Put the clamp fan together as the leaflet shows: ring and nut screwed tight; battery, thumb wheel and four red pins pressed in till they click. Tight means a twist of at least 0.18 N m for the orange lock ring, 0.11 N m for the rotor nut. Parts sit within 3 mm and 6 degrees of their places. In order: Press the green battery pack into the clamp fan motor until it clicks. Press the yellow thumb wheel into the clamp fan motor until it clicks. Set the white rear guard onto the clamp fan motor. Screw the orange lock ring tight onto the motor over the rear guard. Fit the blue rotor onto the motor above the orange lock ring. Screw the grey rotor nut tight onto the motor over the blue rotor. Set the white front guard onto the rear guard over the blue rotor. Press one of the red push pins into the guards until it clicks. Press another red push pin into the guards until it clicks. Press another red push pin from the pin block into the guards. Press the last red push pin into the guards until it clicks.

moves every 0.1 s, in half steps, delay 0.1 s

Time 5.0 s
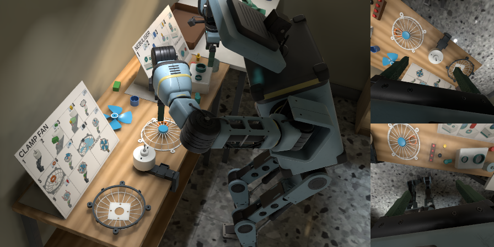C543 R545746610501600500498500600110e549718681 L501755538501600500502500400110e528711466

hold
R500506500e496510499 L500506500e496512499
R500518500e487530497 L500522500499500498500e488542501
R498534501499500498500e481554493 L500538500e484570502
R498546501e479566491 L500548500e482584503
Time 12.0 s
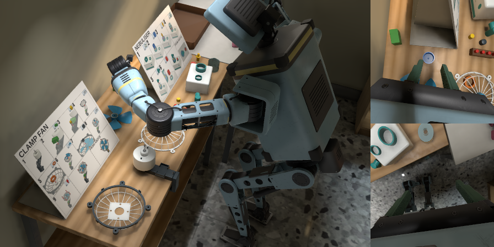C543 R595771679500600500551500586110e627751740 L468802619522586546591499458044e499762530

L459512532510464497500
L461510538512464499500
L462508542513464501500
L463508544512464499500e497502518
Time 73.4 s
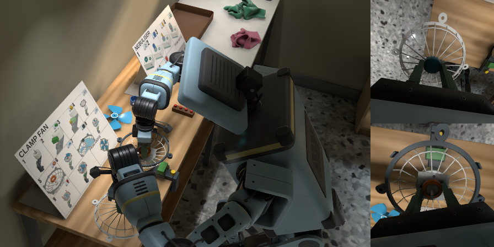C543 R486801530500600500480500402046e517753599 L476780449500600500535500594039e514748387

R500500500500606500500
R500500500500606500500
R500500500501606502500e500496500
R500500500501606502500
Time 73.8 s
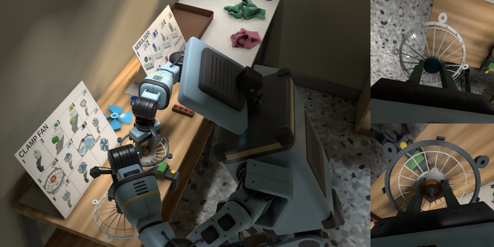C543 R486801530500600500416500446046e517752599 L476780449500600500535500594039e514748387

R500500500500606500500e500494500
R500500500498608501500
R500500500499608502500e500494500
R500500500500606500500
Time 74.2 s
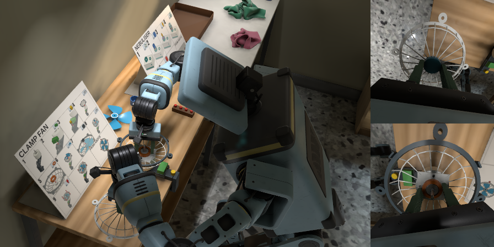C543 R486801530500600500403500523046e517751599 L476780449500600500535500594039e514748387

R500500500500606500500e499494498
R500500500501606502500
R500500500501606502500e500494500
R500500500501606502500
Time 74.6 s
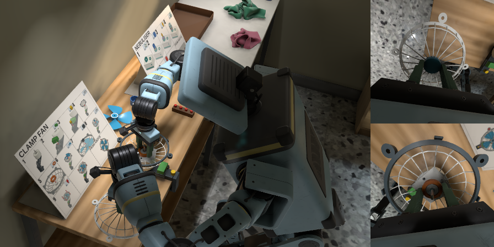C543 R486801530500600500448500585046e517751599 L476780449500600500535500594039e514748387

R500500500501606502500e499494498
R500500500501606502500
R500500500500606500500e499492498
R500500500500606500500
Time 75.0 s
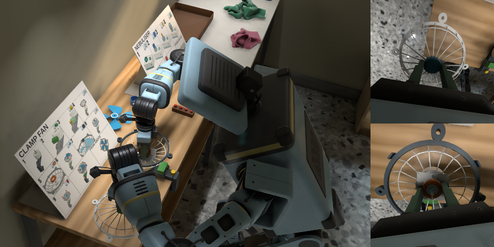C543 R486801530500600500524500597046e517750599 L476780449500600500535500594039e514748387

R500500500500608500500
R500500500500608500500e502488499
R500500500500598500500
R500500500500562500500
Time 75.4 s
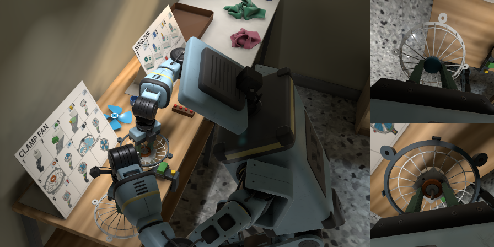C543 R486801530500600500585500552046e517748599 L476779450500600500535500594039e514747386

hold
hold
hold
R500500500500500500510
R500500500500500500509
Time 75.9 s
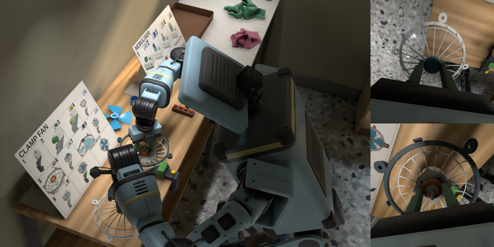C543 R486801530500600500590500543046e517748599 L476780449500600500535500594039e514747386

hold
hold
R500500500500476500500
R500500500500434500500
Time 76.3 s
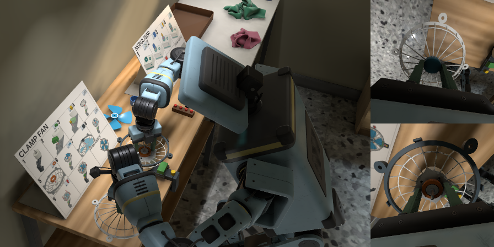C543 R486801530500600500589500545055e517748599 L476780449500600500535500594039e515747386

R500500500500404500500
R500500500500396500500e501500502
R500500500500394500500
R500500500502392499500
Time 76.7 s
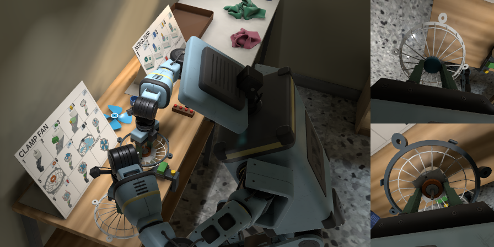C543 R486801530500600500540500592055e517749600 L476780449500600500535500594039e514748386

R500500500502394499500
R500500500500394500500
R500500500500394500500e501502504
R500500500500394500500
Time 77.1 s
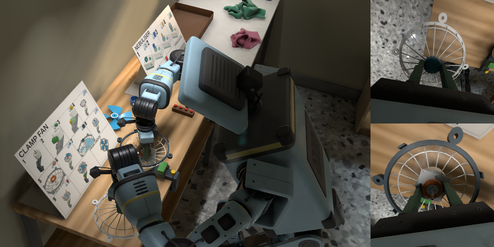C543 R486801530500600500462500592055e517751599 L476780449500600500535500594039e514748386

R500500500500394500500
R500500500500394500500
R500500500500394500500e499498498
R500500500502394499500
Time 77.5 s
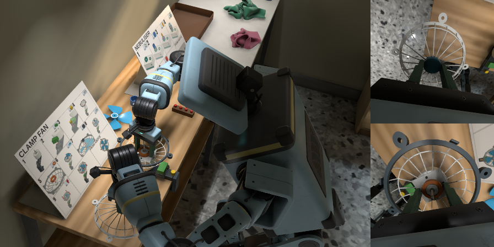C543 R486801530500600500407500538055e517752599 L476780449500600500535500594039e514748387

R500500500502394499500
R500500500500392500500
R500500500500392500500
R500500500500394500500e501498502
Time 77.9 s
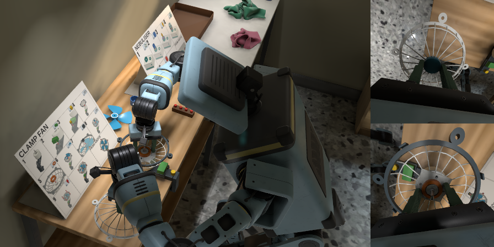C543 R486801530500600500409500459055e517753599 L476780449500600500535500594039e514748386

R500500500500394500500
R500500500500394500500
R500500500500394500500
R500500500500394500500e500500500
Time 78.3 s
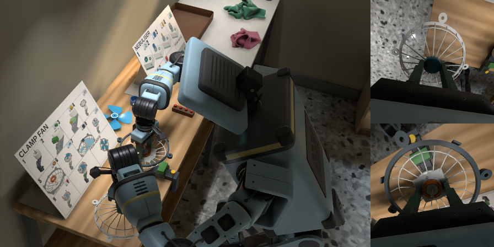C543 R486801530500600500465500406055e517753599 L476780449500600500535500594039e514748387

R500500500500394500500
R500500500500394500500
R500500500500418500500
R500500500500460500500
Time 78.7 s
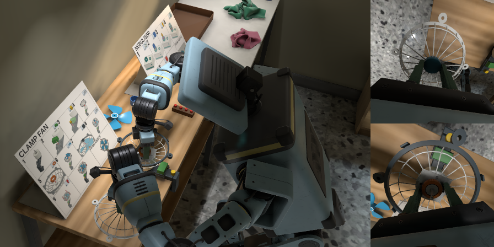C543 R486801530500600500540500409055e517754599 L476780449500600500535500594039e514748387

R500500500
hold
R500500500500500500460
R500500500500500500460
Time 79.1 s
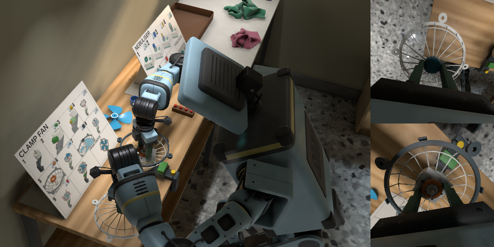C543 R486801530500600500549500413055e517754599 L476780449500600500535500594039e514748387

R500500500500500500460
R500500500500500500490
R500500500500524500490e500492500
R500500500500566500490
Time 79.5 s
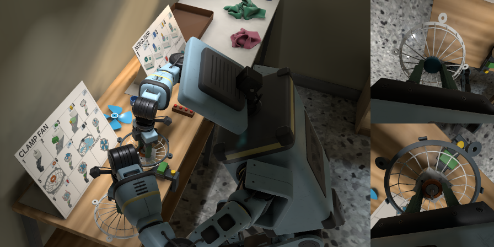C543 R486801530500600500548500412047e517753599 L476780449500600500535500594039e514748387

R500500500500596500500
R500500500500606500500e500496500
R500500500500606500500
R500500500500606500500
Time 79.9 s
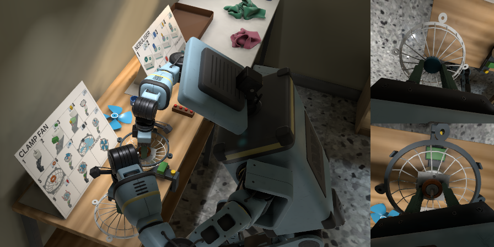C543 R486801530500600500480500402047e517753599 L476780449500600500535500594039e514748387

R500500500500606500500e500496500
R500500500500606500500
R500500500500608500500
R500500500500606500500e499494498
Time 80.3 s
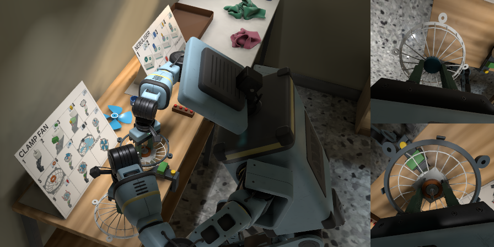C543 R486801530500600500416500446047e517753599 L476780449500600500535500594039e514748387

R500500500500606500500
R500500500501606502500
R500500500501606502500e500494500
R500500500500606500500
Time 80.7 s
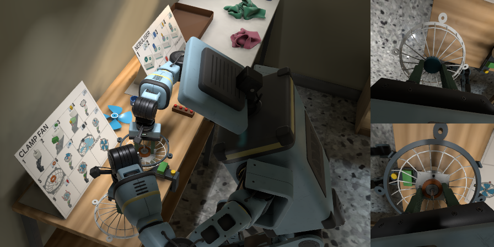C543 R486801530500600500402500522047e517752599 L476780449500600500535500594039e514748387

R500500500501608502500
R500500500501608502500e499496498
R500500500501606502500
R500500500501606502500e499492498
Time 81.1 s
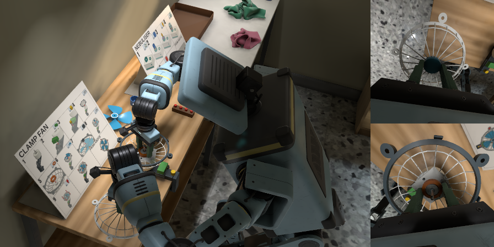C543 R486801530501600500448500585047e517751599 L476780449500600500535500594039e514748387

R500500500501606502500
R500500500501606502500e499492498
R500500500500606500500
R500500500500608500500e499494496
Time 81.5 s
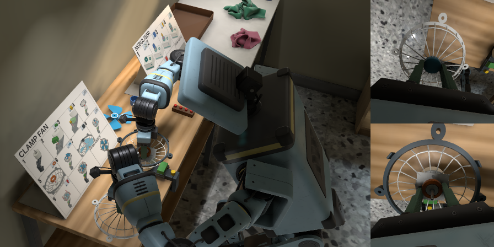C543 R486801530500600500524500597047e517750600 L476780449500600500535500594039e514748387

R500500500500606500500
R500500500500606500500e499492498
R500500500500584500500
R500500500500542500500
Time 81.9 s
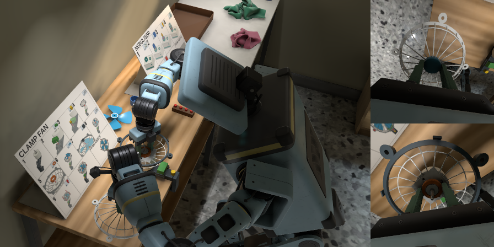C543 R486801530500600500585500553047e517749599 L476780449500600500535500594039e514748387

hold
hold
R500500500500520500500
R500500500500536500500
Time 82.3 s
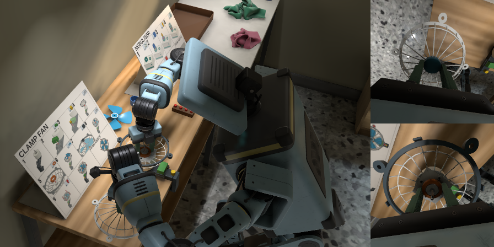C543 R486801530500600500591500542046e517749599 L476780449500600500535500594039e514748387

R500500500500530500500
hold
hold
R501500502500504500515
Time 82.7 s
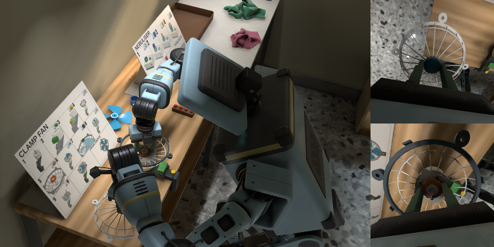C543 R486801530500600500596500529046e517749599 L476780449500600500535500594039e514748387

hold
hold
hold
R499498498
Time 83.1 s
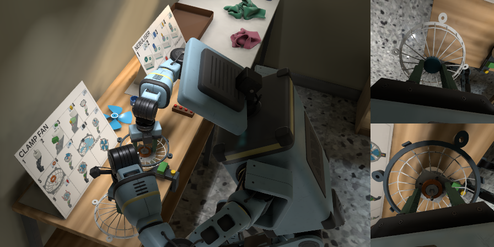C543 R486801530500600500596500527061e517749600 L476780449500600500535500594039e514748387

R499480498
R498460501500500500483e504470501
R497436505500496500500
R492428515500492500500
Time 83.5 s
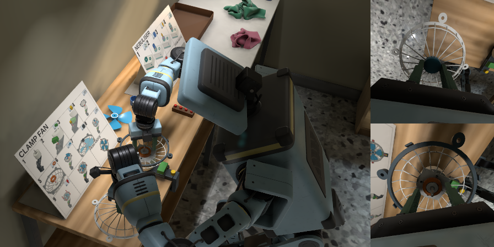C543 R486795530500600500596500527049e518743599 L476779450500600500535500594039e515747386

R477458544500484500500
R460490572500478500500
R452514588502476499500
R453520590502474499500
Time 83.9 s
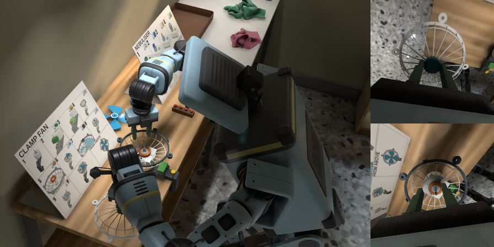C543 R480788541500600500592500540044e521743606 L476780449500600500535500594039e515747386

R454524588500474500500
R454528586500476500500
R454530586502476499500
R455534583502474499500
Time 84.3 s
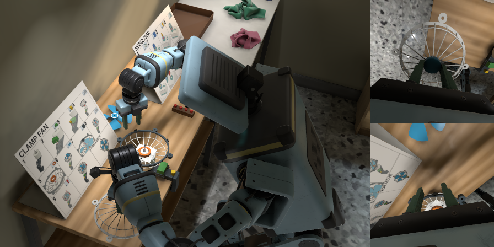C543 R470793560500600500583500556044e524748614 L476780449500600500535500594039e515747386

R455534583500474500500e509514518
R455534583500476500500e508514514
R456534585500476500500e507514510
R455532583501476502500
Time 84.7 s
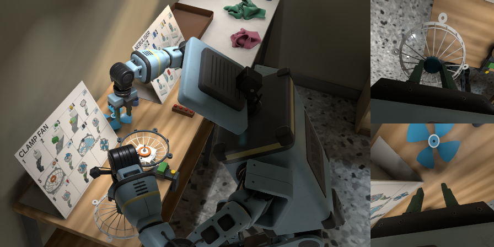C543 R460801578500600500571500571044e526751617 L476780449500600500535500594039e514748387

R458536578502476499500
R463534569502478499500
R476532546500482500500
R487528527501488502500
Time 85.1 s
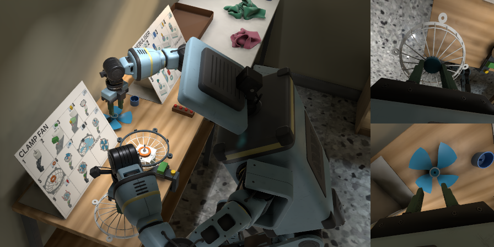C543 R451808594501600500558500581044e525755615 L476780449500600500535500594039e514748387

R493518510501494502500
hold
hold
hold
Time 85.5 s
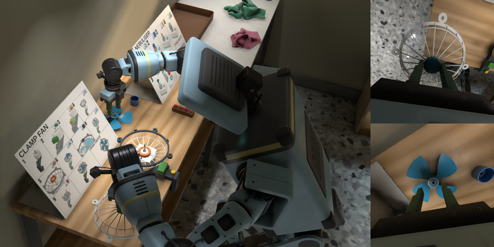C543 R450811597500600500555500584044e524756615 L476780449500600500535500594039e514748387

R501518504
R500536508500502500500
R500542506500504500500
R501536502
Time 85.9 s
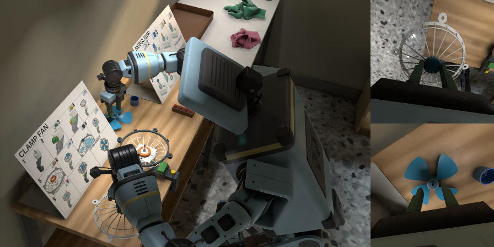C543 R450816598500600500556500583044e525759615 L476780449500600500535500594039e514748387

R500522500
hold
hold
R500500500502500499460
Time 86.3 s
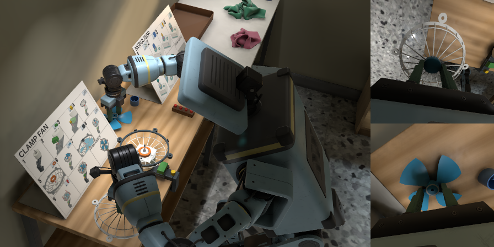C543 R450820598500600500556500583044e525761615 L476780449500600500535500594039e514748387

R500500500502500499460
R500500500500500500462
hold
hold
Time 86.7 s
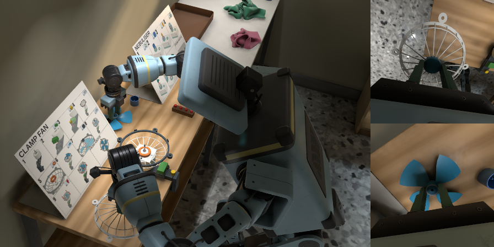C543 R450820598500600500556500583030e525761614 L476780449500600500535500594039e514748387

hold
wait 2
R502484499500498500500
R503462495500494500500e501474504
R506436484500488500500
